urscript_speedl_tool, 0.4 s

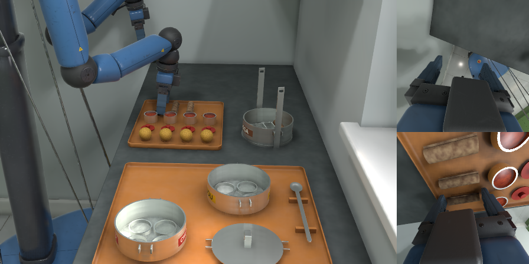R -114 648 1471, -13 99 1, -7 0 -100, 85. L -214 527 1819, 13 99 11, 14 9 -99, 94. Base. Camera 1494, 0 45 89, 100 0 0

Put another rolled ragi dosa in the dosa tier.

speedl(in_tool([0.000, -0.001, -0.002, 0.00, 0.00, 0.00]), a=5) # right
rq_move(42) # right
speedl(in_tool([0.000, 0.000, 0.000, 0.00, 0.00, 0.00]), a=5) # left
rq_move(0) # left
set_base([0.000, 0.000, 0.000])
